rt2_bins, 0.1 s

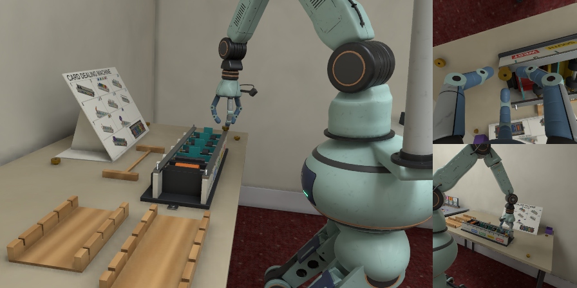R 310 -309 120, 0 -1 -100, 71 70 0, 42, tips 0 -29 146, 26 14 146, -25 15 146. Base. Camera 222 853 368, 10 -96 -28, -99 -12 7

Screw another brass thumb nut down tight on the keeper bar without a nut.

0 128 128 128 128 128 129 178 128 128 128 128 128 128 128 128 128 128 128 128
